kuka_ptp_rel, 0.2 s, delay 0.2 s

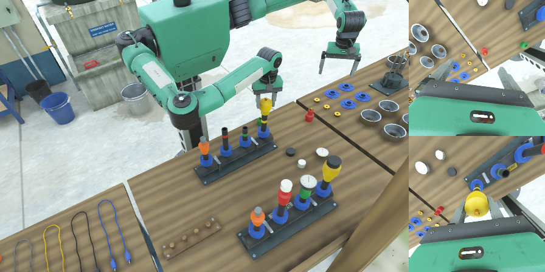R joints 81 -2 -86 99 -99 96 -56, 430 148 255, 2 -1 -100, -41 -91 1, 51. L joints 122 77 -121 112 96 -88 -14, 491 455 319, 0 0 -100, -73 -69 0, 108. Torso joints 775. Base. Camera 1093 -414 983, -64 26 -72, 48 87 -11

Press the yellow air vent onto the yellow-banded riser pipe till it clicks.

R: PTP_REL {A1 -0.25, A2 0.04, A3 -0.30, A4 -0.01, A5 -0.29, A6 -0.25, A7 -0.01}
R: GRIP(41.7)
